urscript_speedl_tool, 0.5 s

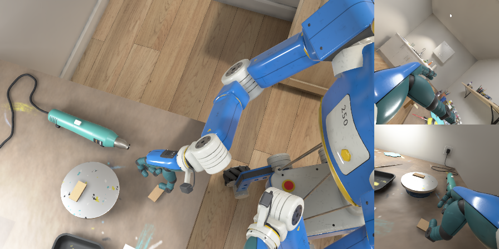R -87 1195 351, -26 90 -36, -81 0 59, 22, tips 16 21 106, 17 73 107, 6 44 74. L 37 886 63, -94 -10 -31, -32 10 94, 96, tips 15 12 123, 21 -106 124, 4 -106 125. Base. Camera 1239, 0 92 39, 100 0 0

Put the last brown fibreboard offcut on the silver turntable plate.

speedl(in_tool([-0.022, -0.020, -0.003, -0.01, 0.01, 0.01]), a=5) # right
rq_move(198) # right
set_thumb([0.000, 0.000, 0.000]) # right
set_index([0.000, 0.000, 0.000]) # right
set_middle([0.000, 0.000, 0.000]) # right
speedl(in_tool([0.000, 0.000, 0.000, 0.00, 0.00, 0.00]), a=5) # left
rq_move(0) # left
set_thumb([0.000, 0.000, 0.000]) # left
set_index([0.000, 0.000, 0.000]) # left
set_middle([0.000, 0.000, 0.000]) # left
set_base([0.000, 0.000, 0.000])
